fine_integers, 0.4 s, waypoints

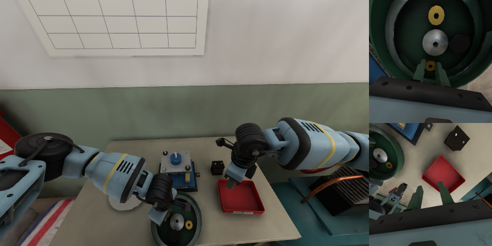R 346 -191 182, 0 0 -100, 76 -66 1, 39. L 299 62 29, 0 0 -100, -87 50 0, 25. Base. Camera 118 -4 623, 80 -4 -60, -4 -100 0
34620,-19118,18210,28531,13019,20,3881,29901,6204,2944,-15692,27201,-42,2502,0,0,0

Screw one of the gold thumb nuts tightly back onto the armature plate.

33899,-17801,17506,28322,13373,-3,3880,32237,6289,12370,-16616,26631,-79,0,-7,7,-1
